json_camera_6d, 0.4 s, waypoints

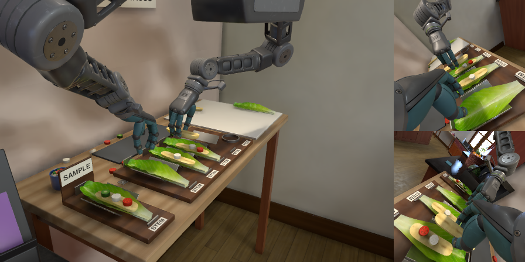R -52 -1 1030, -15 89 44, -56 29 -77, 27, tips 14 26 124, 23 67 125, 6 68 126, -10 42 59. L -154 48 916, -2 93 37, -49 31 -81, 30, tips 15 -24 125, 24 -69 126, 6 -69 126, -10 -40 66. Base. Camera 479, 2 -93 -37
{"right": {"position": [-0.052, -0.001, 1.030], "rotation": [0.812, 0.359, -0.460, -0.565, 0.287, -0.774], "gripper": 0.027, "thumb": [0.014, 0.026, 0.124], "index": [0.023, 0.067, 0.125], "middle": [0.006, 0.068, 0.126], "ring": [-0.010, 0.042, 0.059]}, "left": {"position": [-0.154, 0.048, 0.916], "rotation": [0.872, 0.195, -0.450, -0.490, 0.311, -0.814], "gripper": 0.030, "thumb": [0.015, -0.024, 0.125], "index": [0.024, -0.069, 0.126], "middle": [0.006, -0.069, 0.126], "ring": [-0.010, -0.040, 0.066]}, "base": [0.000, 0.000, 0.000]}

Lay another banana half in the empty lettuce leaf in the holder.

{"right": {"position": [-0.105, 0.051, 0.894], "rotation": [0.851, 0.336, -0.403, -0.502, 0.299, -0.811], "gripper": 0.012, "thumb": [0.015, 0.031, 0.123], "index": [0.024, 0.065, 0.125], "middle": [0.006, 0.065, 0.125], "ring": [-0.010, 0.042, 0.059]}, "left": {"position": [-0.288, 0.013, 0.996], "rotation": [0.944, 0.140, -0.299, -0.329, 0.339, -0.881], "gripper": 0.030, "thumb": [0.015, -0.024, 0.125], "index": [0.024, -0.069, 0.126], "middle": [0.006, -0.069, 0.126], "ring": [-0.010, -0.040, 0.066]}, "base": [0.000, 0.000, 0.000]}
